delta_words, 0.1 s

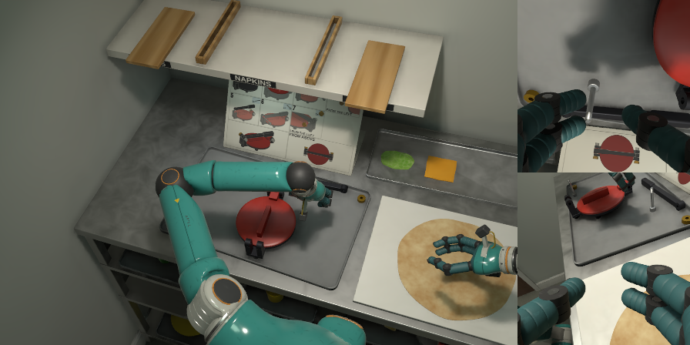R 330 1181 672, -79 47 40, 54 23 81, 28, tips 0 -23 145, 12 22 147, -12 22 147. L 54 1259 903, 15 91 39, -96 4 28, 28, tips 0 23 146, 12 -22 147, -12 -22 147. Base. Camera 1374, -6 78 62, 100 7 0

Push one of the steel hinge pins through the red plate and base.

R right 0 open 1t500500500i500501500m500501500 L right 0 open 1t500500500i500500500m500500500 B529475505
